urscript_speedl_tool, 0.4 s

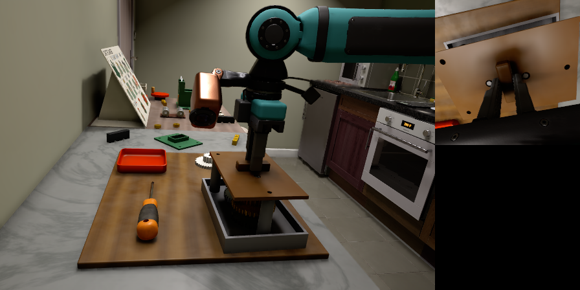R 87 206 534, 0 100 0, 21 0 -98, 19. Camera 334, 3 32 95, 100 -9 0

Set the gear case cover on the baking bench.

speedl(in_tool([0.000, 0.000, -0.018, 0.00, 0.00, 0.00]), a=5)
rq_move(254)
